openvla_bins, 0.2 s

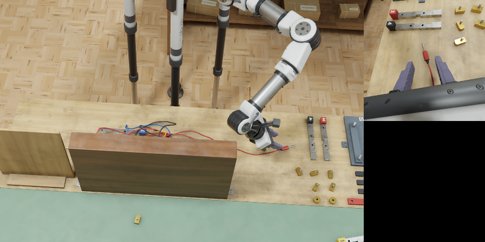R 339 71 1796, 67 30 68, 20 81 -55, 44. Base. Camera 1596, 3 -55 -83

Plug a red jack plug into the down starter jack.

142 137 145 129 121 119 101 128 128 128
